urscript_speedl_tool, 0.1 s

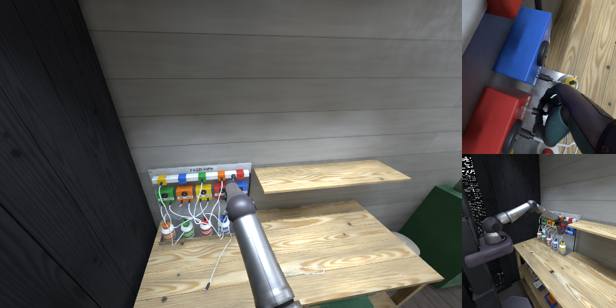R -39 781 782, -63 68 38, 76 64 12, 2, tips 15 34 107, 19 57 108, 7 45 62, -10 44 55, -22 42 50. Base. Camera 1011, 0 47 88, 100 0 0

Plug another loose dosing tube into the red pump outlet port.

speedl(in_tool([0.007, -0.003, -0.007, -0.03, 0.03, 0.06]), a=5)
rq_move(255)
set_thumb([0.006, 0.020, -0.016])
set_index([0.005, -0.016, -0.011])
set_middle([0.000, 0.000, 0.000])
set_ring([0.000, 0.000, 0.000])
set_little([0.000, 0.000, 0.000])
set_base([0.000, 0.000, 0.00])
